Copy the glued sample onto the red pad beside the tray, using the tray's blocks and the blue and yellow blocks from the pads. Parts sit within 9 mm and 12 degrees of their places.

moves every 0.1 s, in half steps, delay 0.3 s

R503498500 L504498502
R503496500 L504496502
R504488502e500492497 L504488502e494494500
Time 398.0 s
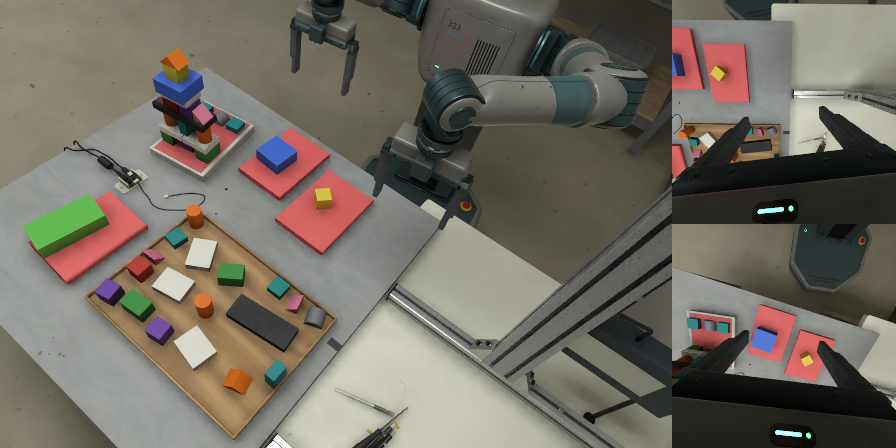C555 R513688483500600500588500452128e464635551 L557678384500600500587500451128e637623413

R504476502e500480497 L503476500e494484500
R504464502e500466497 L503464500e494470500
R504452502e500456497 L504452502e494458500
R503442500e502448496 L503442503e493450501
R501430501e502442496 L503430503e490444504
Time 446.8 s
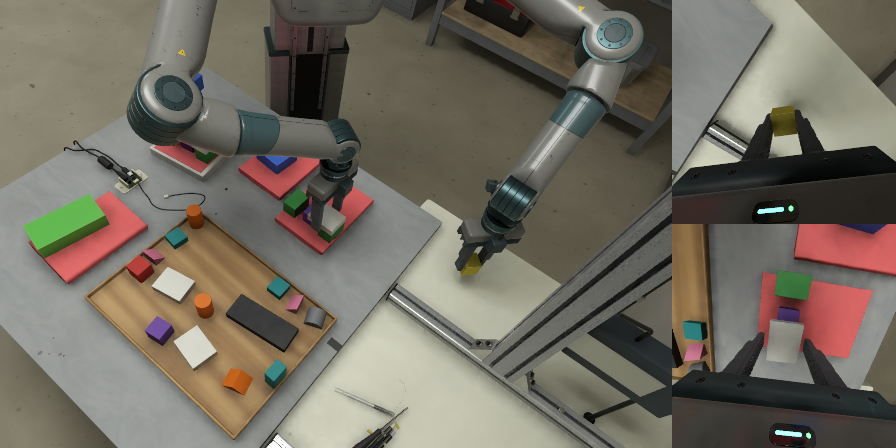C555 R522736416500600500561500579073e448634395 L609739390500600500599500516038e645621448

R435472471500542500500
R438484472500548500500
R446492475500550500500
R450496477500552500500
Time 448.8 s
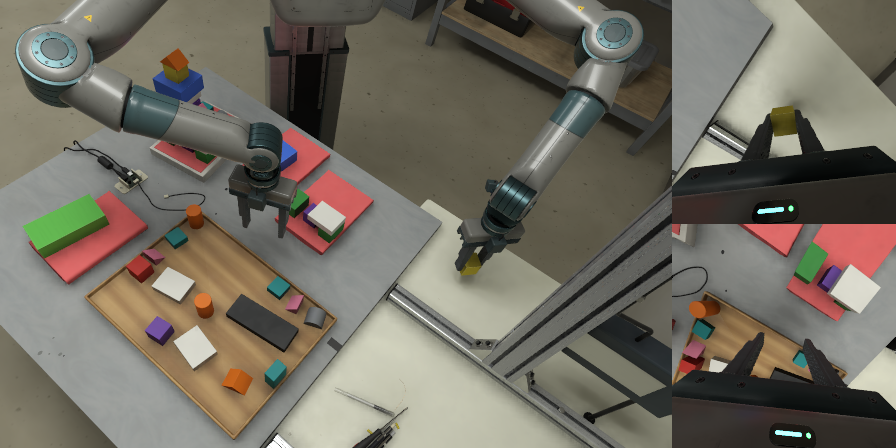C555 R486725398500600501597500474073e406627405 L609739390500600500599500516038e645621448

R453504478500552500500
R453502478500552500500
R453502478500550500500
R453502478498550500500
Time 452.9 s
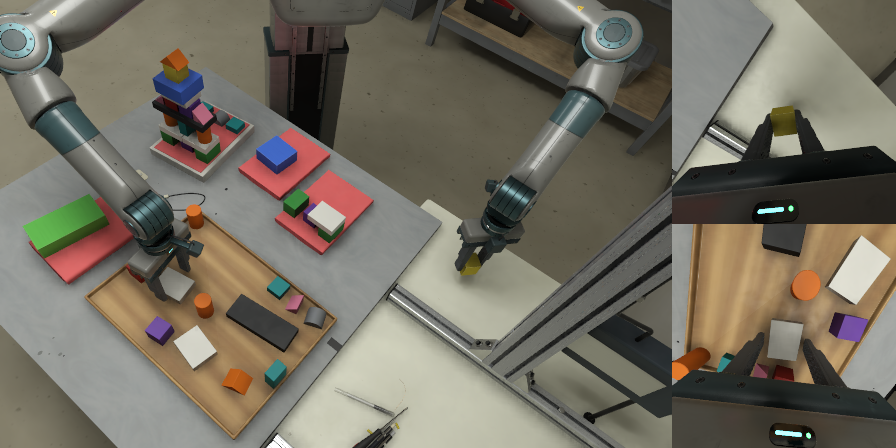C555 R437748372500600501455500411073e384637423 L609739390500600500599500516038e645621448

R500498502500500500460
R500498502500500500460
R500498502500500500460
R500498502500500500490
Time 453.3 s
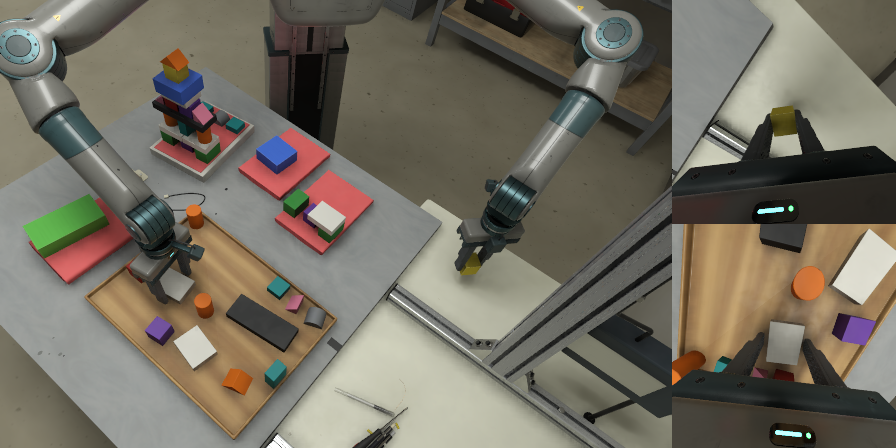C555 R437751372500600500455500411073e385638422 L609739390500600500599500516038e645621448

R500498502500500500490
R500498502500500500490
R500496502
R500482502
R505466505
R516448514
R530440526e494472497
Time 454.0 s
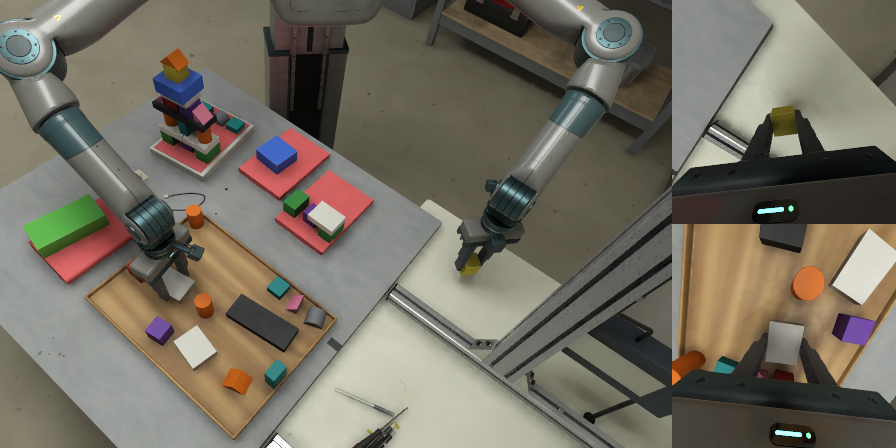C555 R437751372500600501455500411057e385638422 L609739390500600500599500516038e645621448

R553438545500502500500e499474492
R575444562500506500500
R593454576500508500500
R602462585502510500500
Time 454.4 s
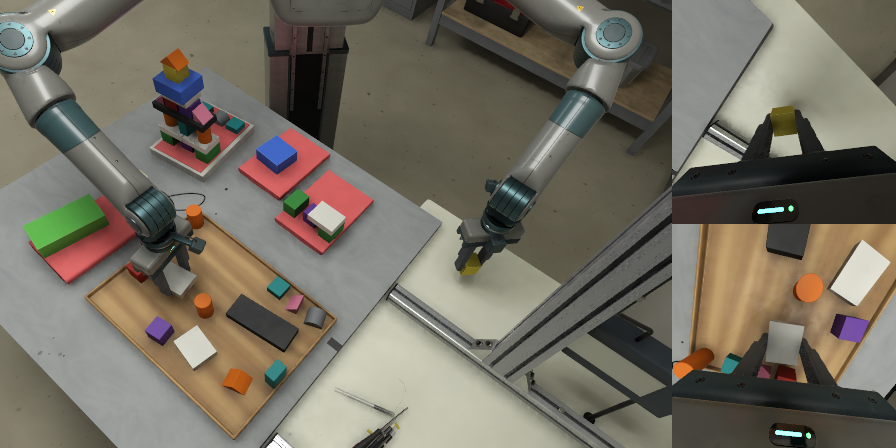C555 R439744373500600500455500411057e383635423 L609739390500600500599500516038e645621448

R607468588502510500500
R607472590502510500500
R607476590500510500500e553516462
R607478590500510500500
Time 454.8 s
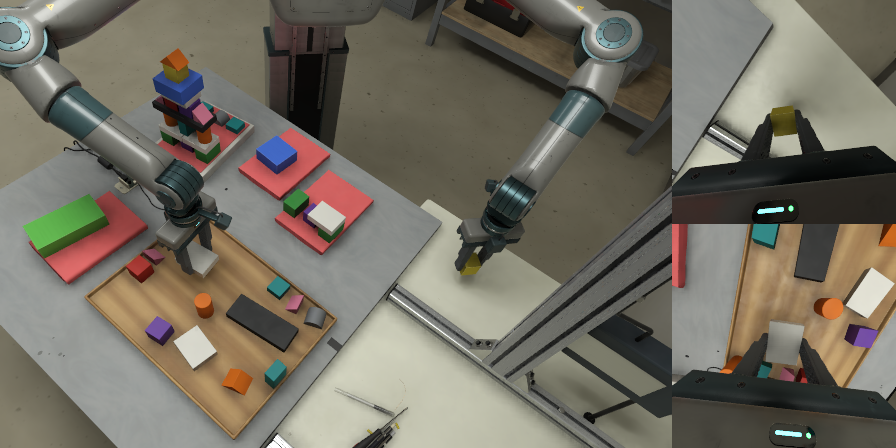C555 R450737382500600500452500412057e384633421 L609739390500600500599500516038e645621448

R607480590500510500500
R609480590502510500500
R610482592502510500500
R610484592500510500500
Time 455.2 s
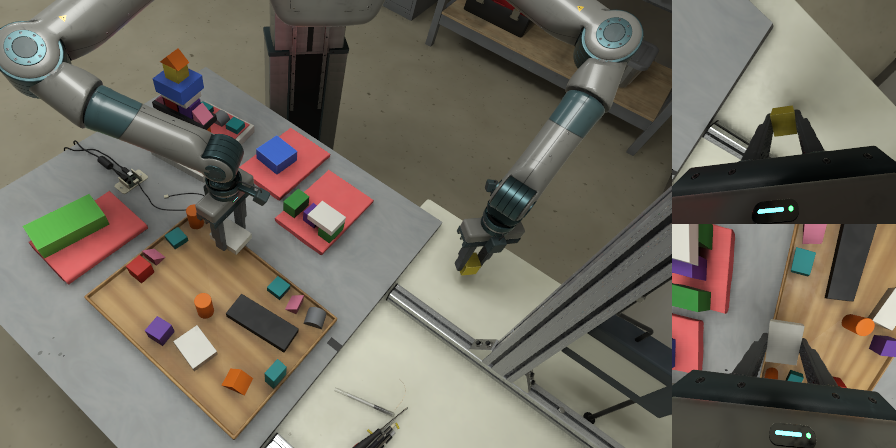C555 R467733396500600500447500415057e392636416 L609739390500600500599500516038e645621448

R605486589500510500500e601538460
R598488583500508500500
R587492573
R573496565502504498500
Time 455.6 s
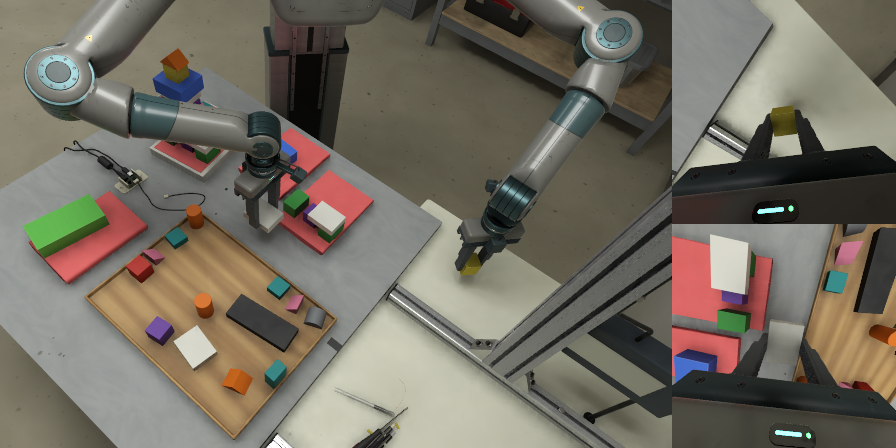C555 R485730410499600500442500418057e405642410 L609739390500600500599500516038e645621448

R555504549
R539508535
R523508521
hold
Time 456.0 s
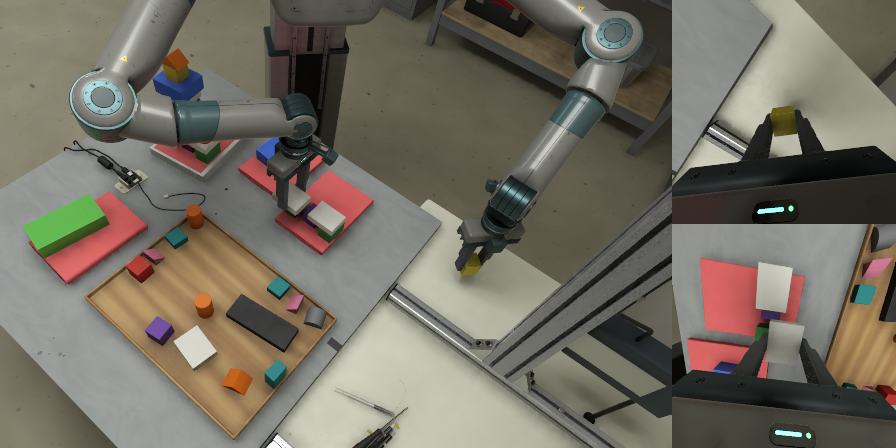C555 R502729424499600500439500421057e421648405 L609739390500600500599500516038e645621448

hold
hold
hold
hold
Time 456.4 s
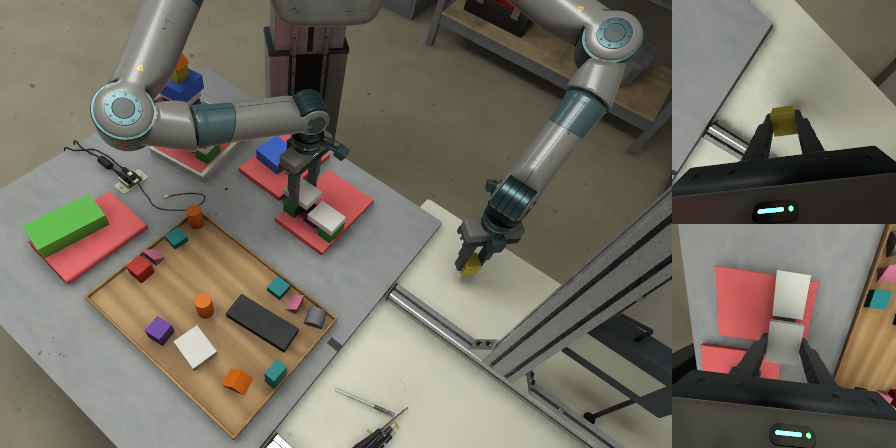C555 R507730429500600501438501421057e426651404 L609739390500600500599500516038e645621448

hold
R496500503
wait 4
R498508500498500502500
R498518500
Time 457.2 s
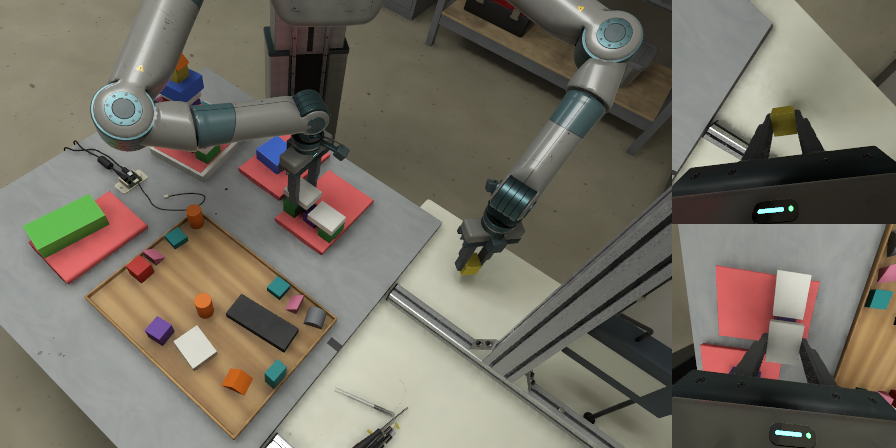C555 R507730429500600501438501421057e426651405 L609739390500600500599500516038e645621448

R498528502
R498532502498500500500
R498530502
R498524502
R498516500
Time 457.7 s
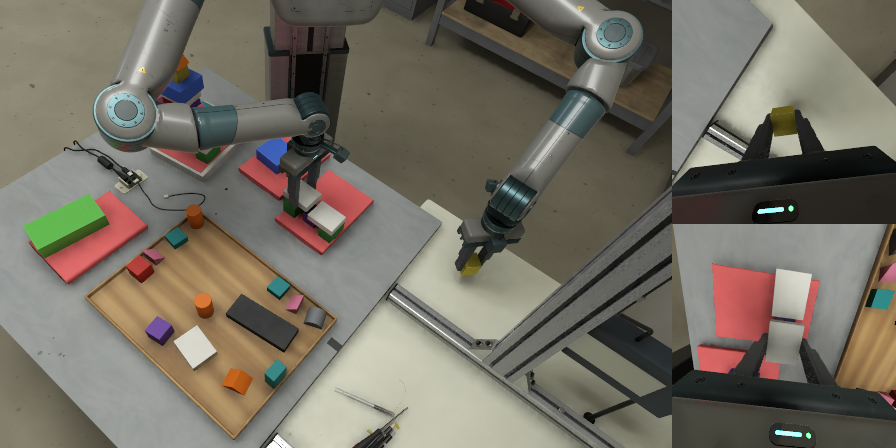C555 R507732429499600500438500421057e427653405 L609739390500600500599500516038e645621448

R500510502
hold
R500502502500500500516
R498500502
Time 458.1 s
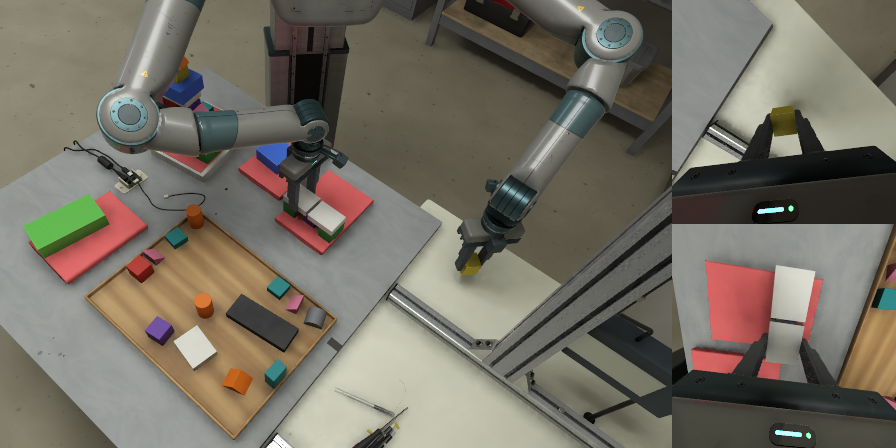C555 R507737429499600500438499421057e427655406 L609739390500600500599500516038e645621448

hold
hold
R498496502
R498482502e501484492
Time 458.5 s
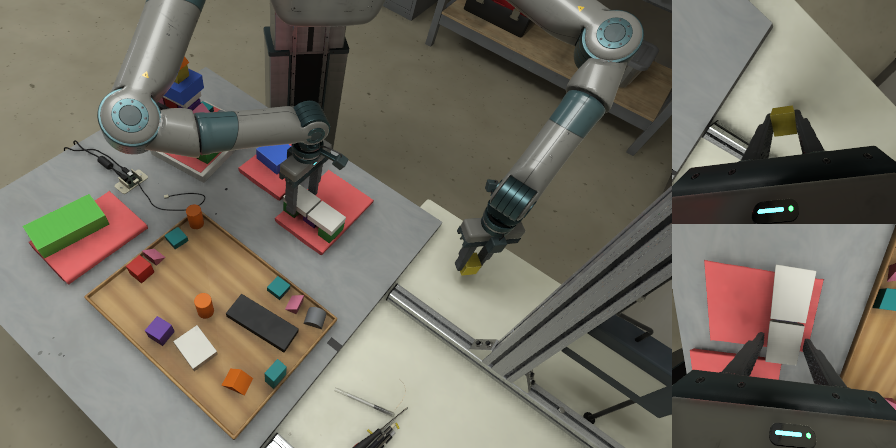C555 R507738429499600500438499421073e427656406 L609739390500600500599500516038e645621448

R498464500
R492442497
R479430493
R447434483500502500500
R414450473500504500500
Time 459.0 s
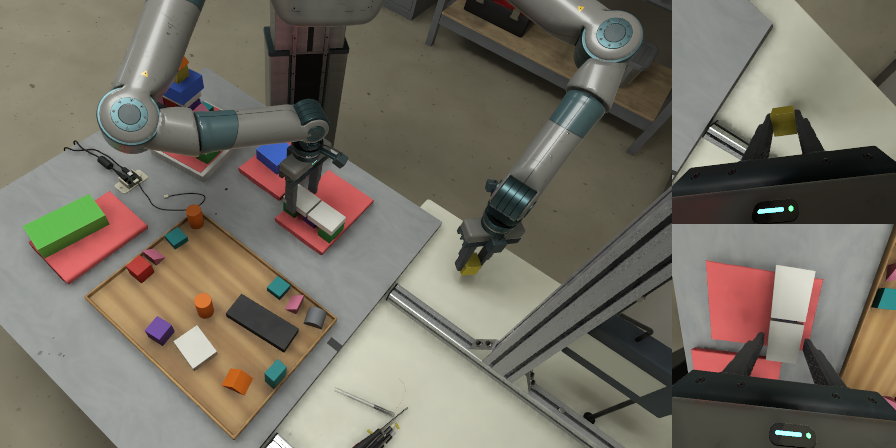C555 R507736429499600500438499421073e427654406 L609739390500600500599500516038e645621448

R384470463500506500500e375444531
R371484457500506500482
R365494456500506500500
R365500456500508500500
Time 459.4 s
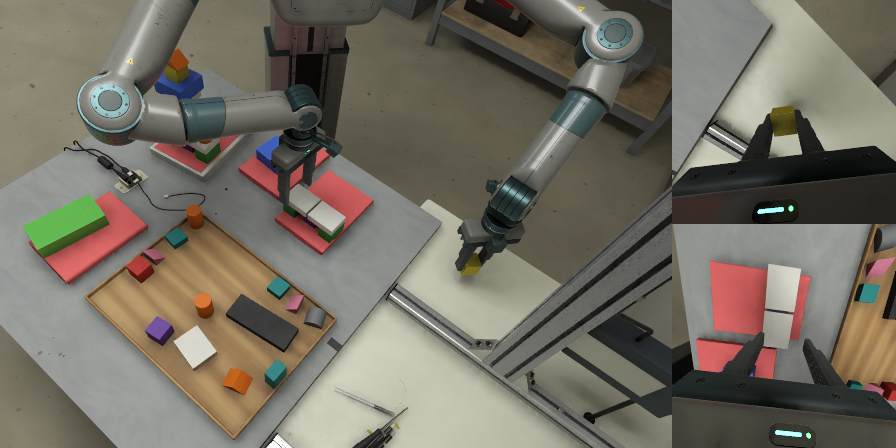C555 R500726426499600499438499422073e419647405 L609740390500600500599500516038e645621448

R363506456500508500500
R364508454500508500500e384454579
R364510454500508500500
R365512454500508502500
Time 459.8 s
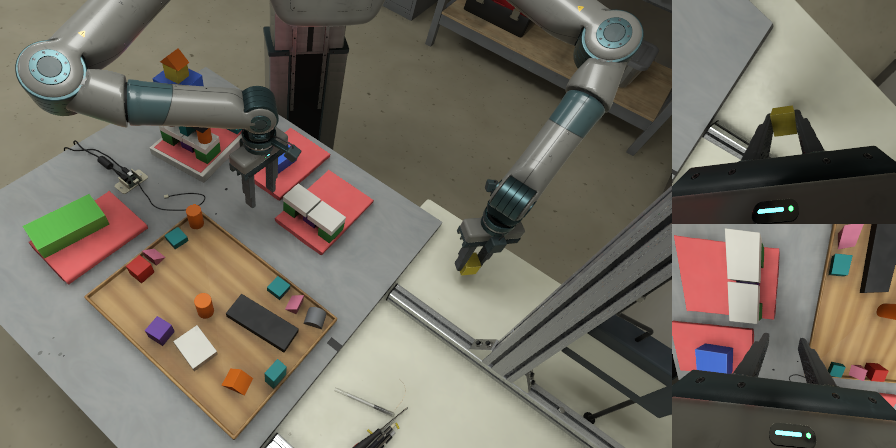C555 R479724419500600500435500424055e397639414 L609739390500600500599500516038e645621448

R369514457500508502500
R375516459
R390516465498506500500
R407516470
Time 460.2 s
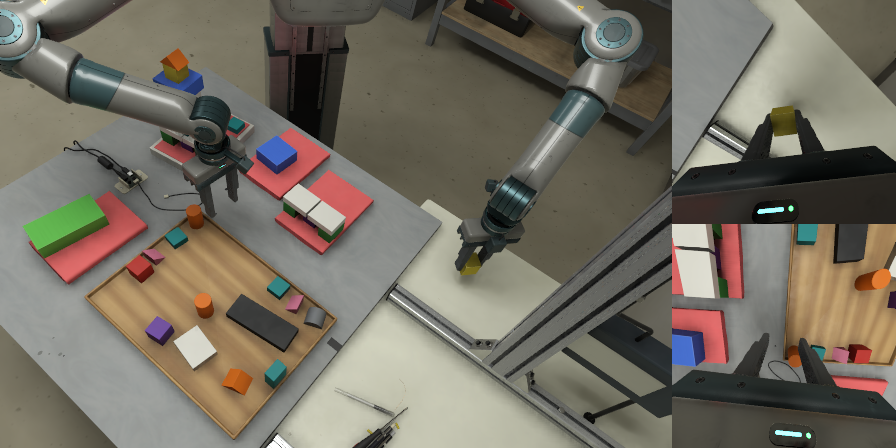C555 R458726411500600500432500427055e378632427 L609739390500600500599500516038e645621448

R430518477
R451518484
R473514492
hold
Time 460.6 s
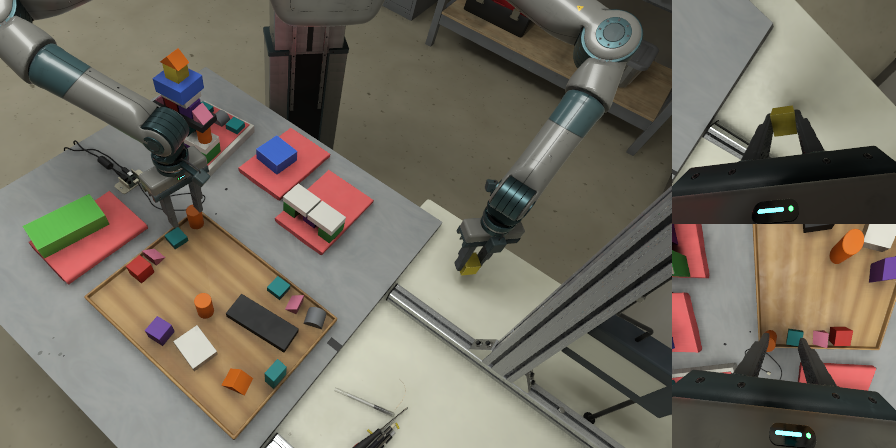C555 R439729405500600500429500429055e368628438 L609739390500600500599500516038e645621448

hold
hold
hold
hold
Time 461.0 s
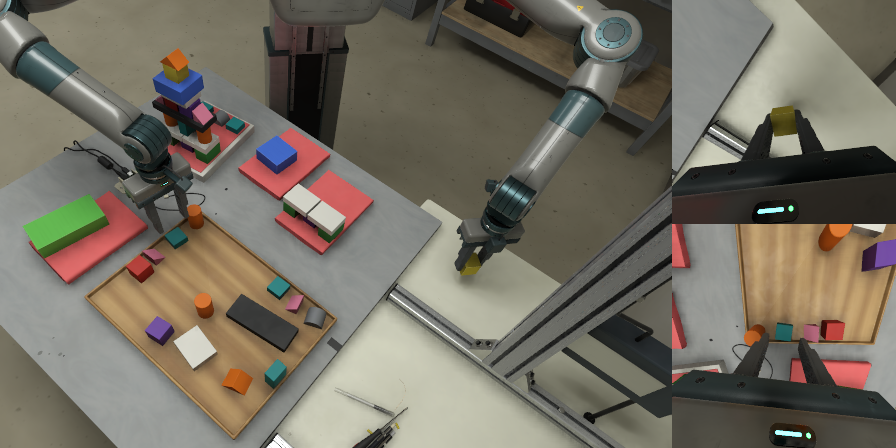C555 R433731403500600500429500430055e366627441 L609739390500600500599500516038e645621448

R502498502
R504498501
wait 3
R499502504500498500493
R497510508
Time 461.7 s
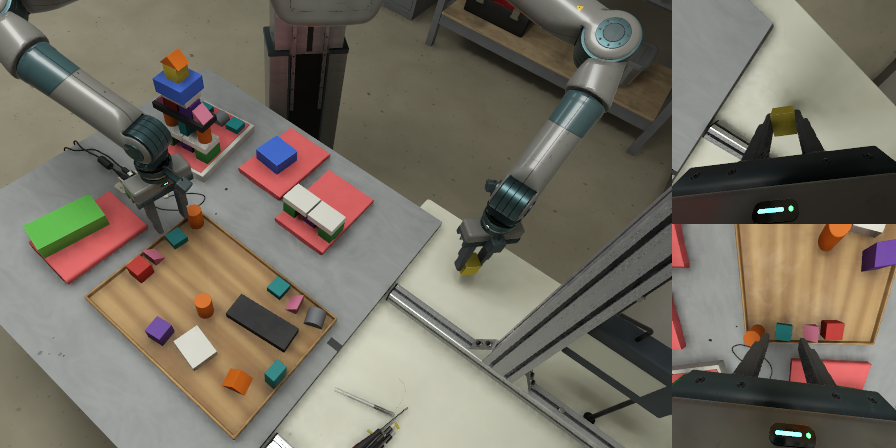C555 R433732403500600500429499430055e366628441 L609739390500600500599500516038e645621448

R497526508e507506491
R499542506500498500500
R501556504
R502566502
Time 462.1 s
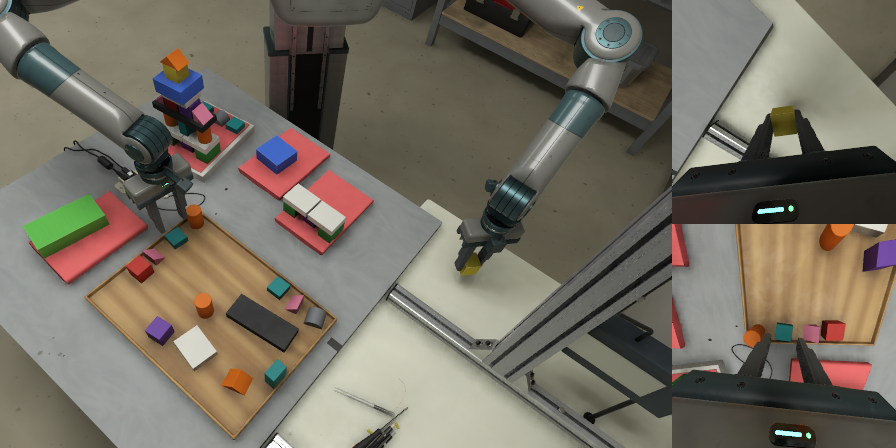C555 R433732403500600500429500429048e366628441 L609739390500600500599500516038e645621448

R500566502
R500560502500500500500
R500546502
R500534502
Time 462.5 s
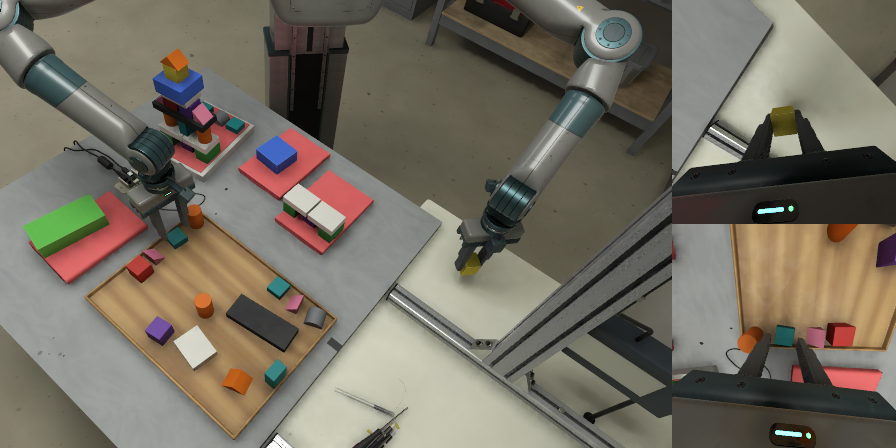C555 R432742403500600500430500429048e368631439 L609739390500600500599500516038e645621448

hold
R500508502
hold
R502498502500500500460
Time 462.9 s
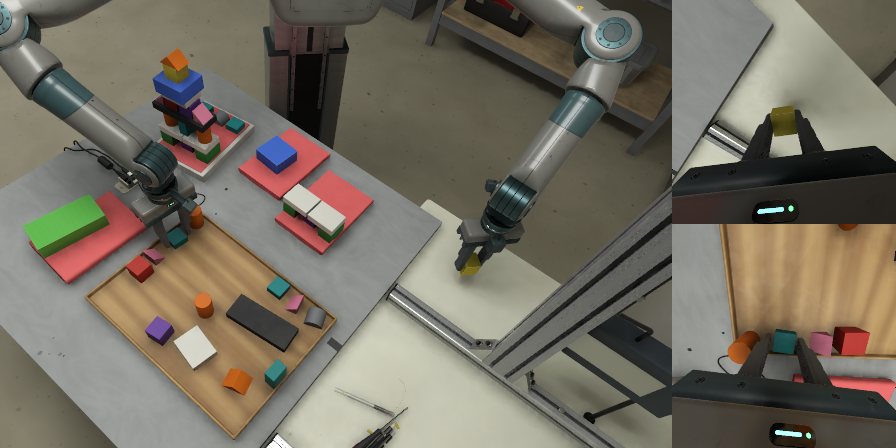C555 R432749403500600500430500429048e370635438 L609739390500600500599500516038e645621448

R502498502500500500460
R502498502500500500462
hold
hold
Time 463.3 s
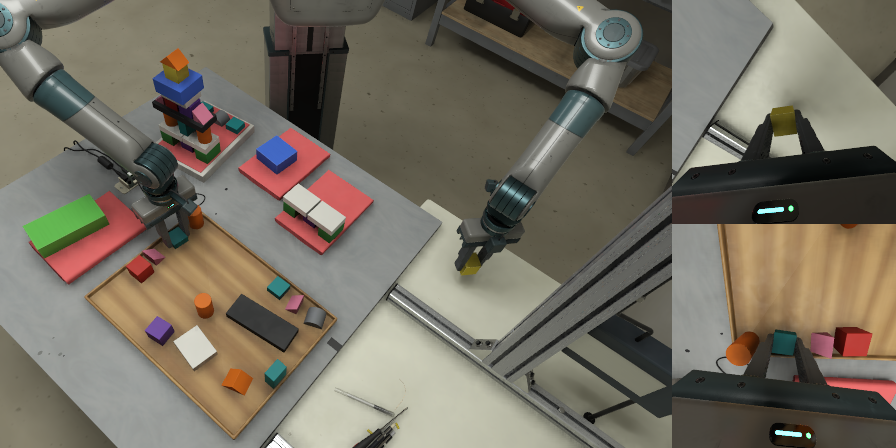C555 R432750403500600500430500429038e370635438 L609739390500600500599500516038e645621448

hold
R500494502
R500480502
R500462502
R500436502
R505414503e483458508
R526402511
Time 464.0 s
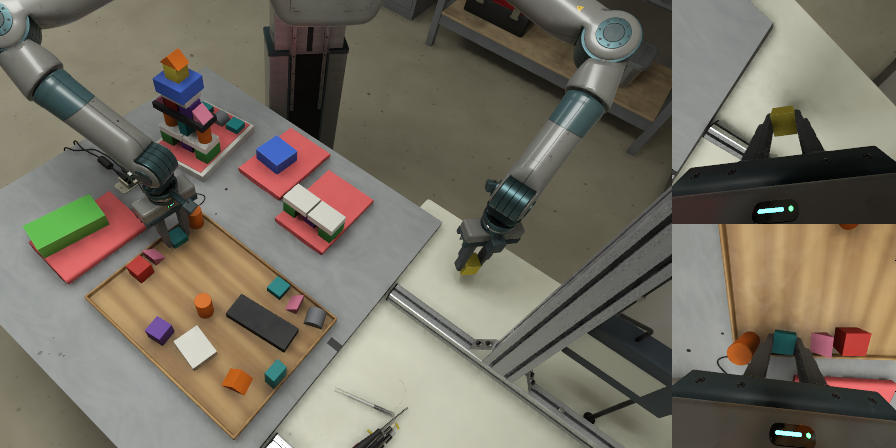C555 R432750403500600500430500429038e370635438 L609739390500600500599500516038e645621448

R553400519
R589418530
R616440537500498500500
R633464544500496500500
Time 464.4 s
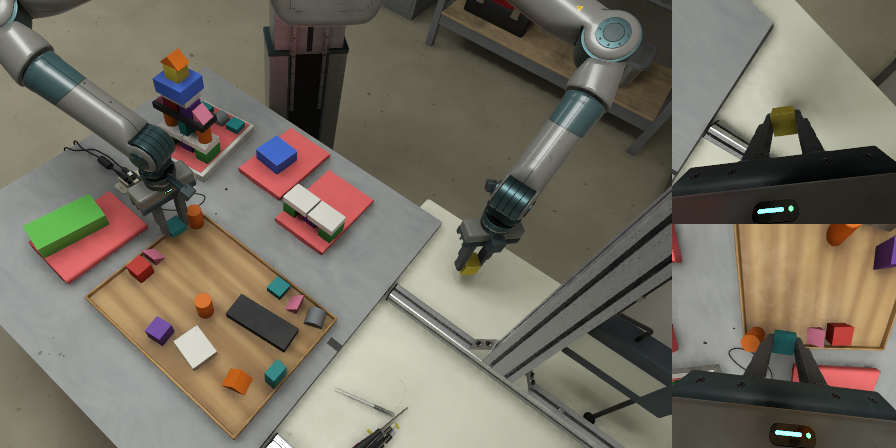C555 R434736404500600500430500429038e367630439 L609739390500600500599500516038e645621448

R641476545500494500500e590532409
R644484547
R646488547500496500500
R646490549502496500500
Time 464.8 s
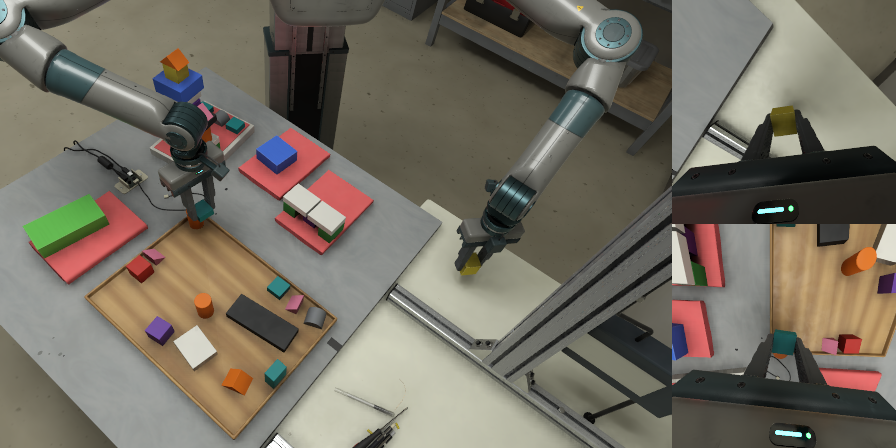C555 R452727409500600500431500428038e373630432 L609739390500600500599500516038e645621448

R646492549502494500500
R644492549e643544424
R644492549500496498500e650540433
R644494549500496498500e655534440
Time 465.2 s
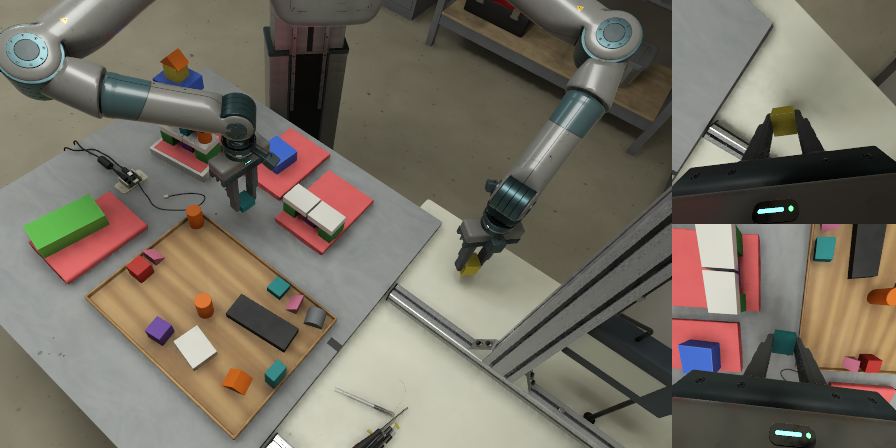C555 R472725416499600500432500426038e390637418 L609739390500600500599500516038e645621448

R644494547500494498500
R644496547
R644498547500496498500
R644504549500496500500
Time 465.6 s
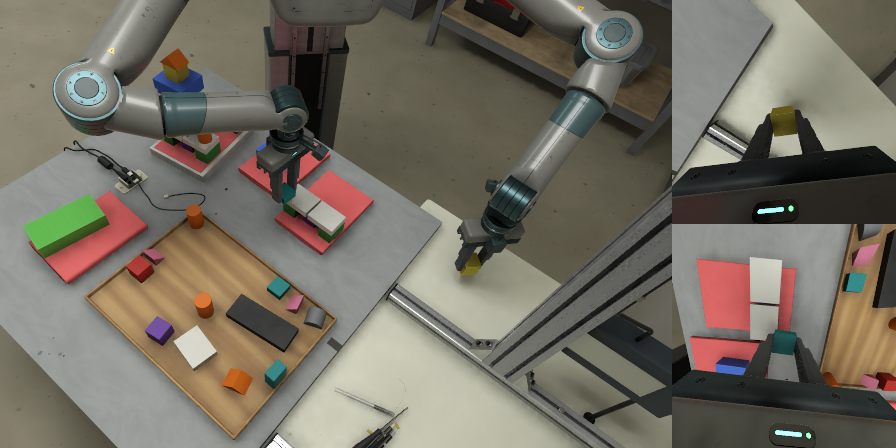C555 R496724423500600500434500425038e414644406 L609739390500600500599500516038e645621448

R642514547500496498500
R635530544498496498500e648536508
R623546540498496498500
R595562533
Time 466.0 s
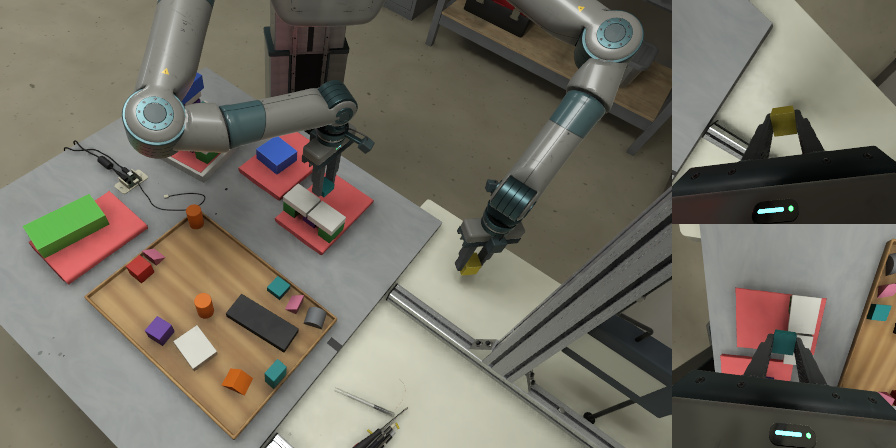C555 R522725431499600501436500423038e440650401 L609739390500600500599500516038e645621448

R568568525500498498500
R538566515
R517554508
R505534503
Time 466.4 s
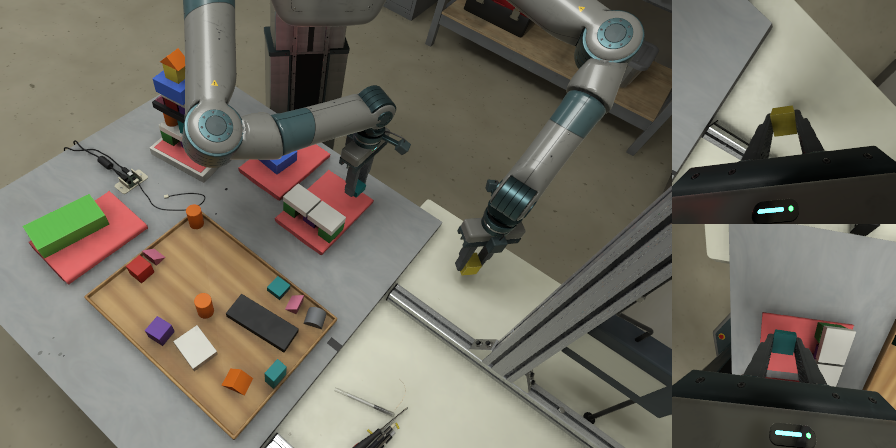C555 R541732437499600500438499422038e463656403 L609740390500600500599500516038e645621448

hold
R498504500
hold
hold
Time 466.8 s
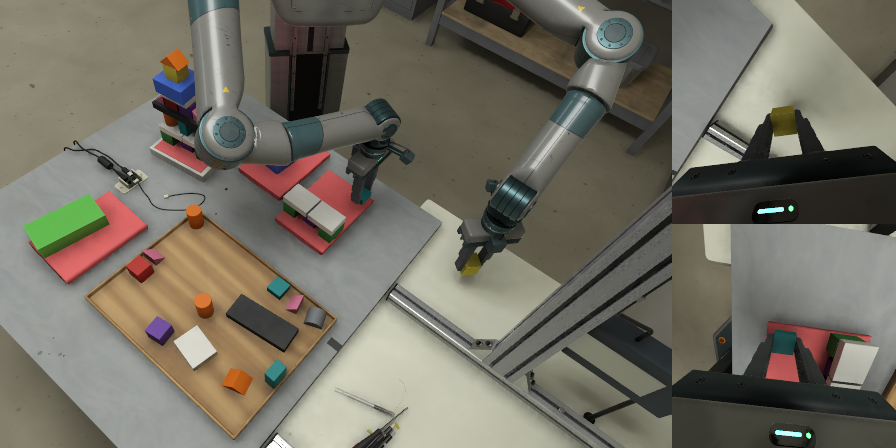C555 R545740439500600500438500421038e467662407 L609739390500600500599500516038e645621448

hold
hold
hold
R496498501
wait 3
R496516503
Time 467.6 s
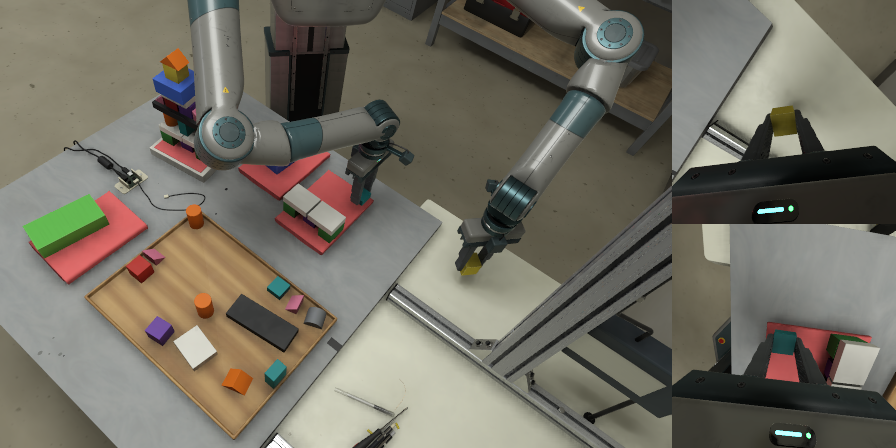C555 R545741439500600500438500421038e467662407 L609739390500600500599500516038e645621448

R497532505
R497536505
R497528505498498500500
R498516502
R498510502
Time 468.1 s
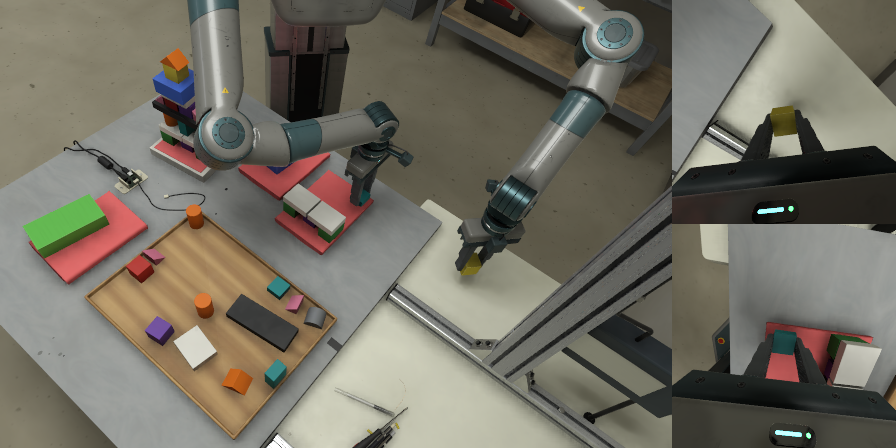C555 R545742439500600500438500421038e467663407 L609739390500600500599500516038e645621448

R498504502500500500500
R498502502500500500515
hold
hold
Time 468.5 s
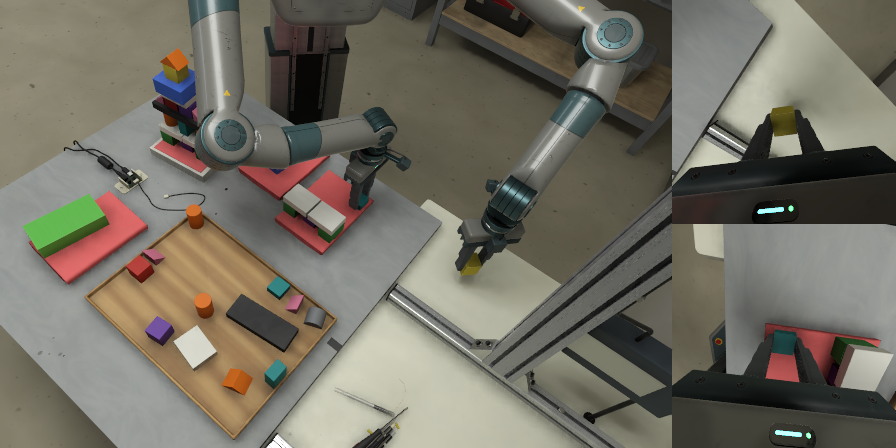C555 R545747439500600499439499421038e467665409 L609739390500600500599500516038e645621448

R498498500
R498494500
R498480500
R496462501
R492436501
